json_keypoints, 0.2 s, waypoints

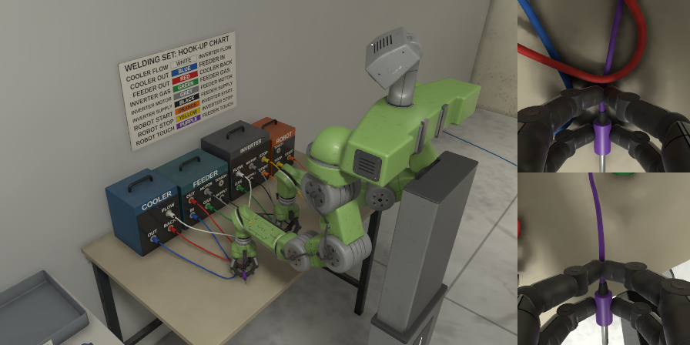R 386 -25 126, 0 0 -100, -47 -88 0, 0, tips 18 -6 144, 18 4 142, -18 12 145, -18 -13 146. L 451 131 14, 3 -3 -100, -65 -76 0, 0, tips 18 5 147, 18 -7 147, -18 -13 145, -18 12 145. Base. Camera -419 1025 1227, 56 -63 -53, -74 -67 1
{"right": {"points": [385.9, -24.7, 245.8, 391.0, -15.9, 125.8, 381.5, -33.5, 125.8], "thumb": [18.5, -6.0, 143.7], "index": [18.4, 4.3, 142.2], "middle": [-18.4, 11.9, 145.0], "ring": [-18.4, -12.8, 145.6]}, "left": {"points": [447.4, 133.9, 134.3, 444.5, 123.0, 14.5, 457.6, 138.1, 14.4], "thumb": [18.3, 5.4, 147.0], "index": [18.4, -7.1, 146.7], "middle": [-18.4, -13.3, 145.2], "ring": [-18.4, 11.7, 145.3]}, "base": [0.0, 0.0, 0.000]}

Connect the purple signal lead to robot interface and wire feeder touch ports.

{"right": {"points": [386.9, -24.4, 245.4, 391.9, -15.7, 125.5, 382.4, -33.4, 125.4], "thumb": [18.4, 14.6, 130.9], "index": [18.4, -22.6, 124.2], "middle": [-18.4, -26.0, 121.1], "ring": [-18.4, 25.3, 121.3]}, "left": {"points": [447.2, 134.3, 148.6, 442.1, 125.7, 28.6, 455.2, 140.8, 28.6], "thumb": [18.3, -24.4, 127.0], "index": [18.4, 32.7, 117.8], "middle": [-18.4, 23.9, 121.7], "ring": [-18.4, -25.0, 121.7]}, "base": [-0.1, 0.0, 0.000]}
